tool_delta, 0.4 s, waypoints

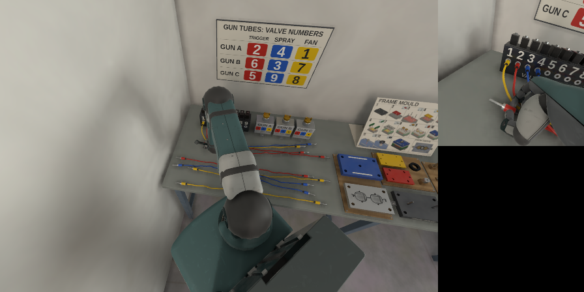R -82 941 668, -42 90 13, 31 1 95, 1, tips 19 37 105, 18 61 107, 6 45 63. Base. Head -37 55. Camera 953, 0 82 57, 100 0 0

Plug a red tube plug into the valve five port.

R507463446508514533499t500507496i501492496m500501499 B500500500 E502499
